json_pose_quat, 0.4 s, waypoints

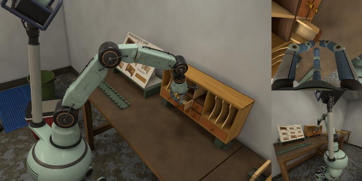R 484 -343 211, 24 -4 -97, -95 18 -24, 15, tips 0 -15 147, 14 8 147, -13 8 147. Base. Camera -439 -787 943, 63 53 -57, 67 -74 6
{"arm": {"position": [0.484, -0.343, 0.211], "rotation": [0.079, -0.633, 0.764, -0.094], "gripper": 0.015, "thumb": [0.000, -0.015, 0.147], "index": [0.014, 0.008, 0.147], "middle": [-0.013, 0.008, 0.147]}, "base": [0.000, 0.000, 0.000]}

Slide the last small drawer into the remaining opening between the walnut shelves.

{"arm": {"position": [0.465, -0.351, 0.206], "rotation": [0.191, -0.606, 0.737, -0.231], "gripper": 0.000, "thumb": [0.000, -0.007, 0.143], "index": [0.003, 0.002, 0.141], "middle": [-0.003, 0.001, 0.141]}}
